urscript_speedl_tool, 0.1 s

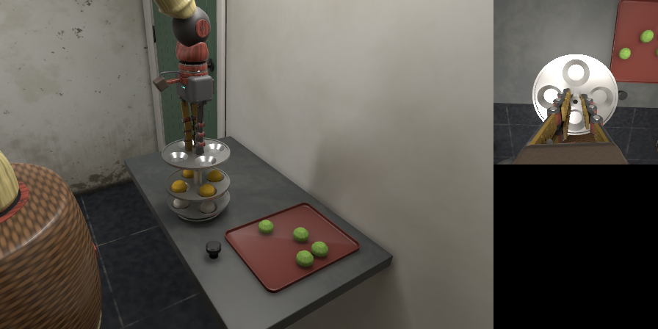R -115 361 746, 0 100 -1, 60 -1 -80, 20. Base. Camera 1323, 2 49 87, 100 -4 0

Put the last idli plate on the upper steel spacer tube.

speedl(in_tool([0.002, 0.003, 0.135, 0.00, 0.00, 0.00]), a=5)
rq_move(236)
set_base([0.000, 0.000, 0.00])
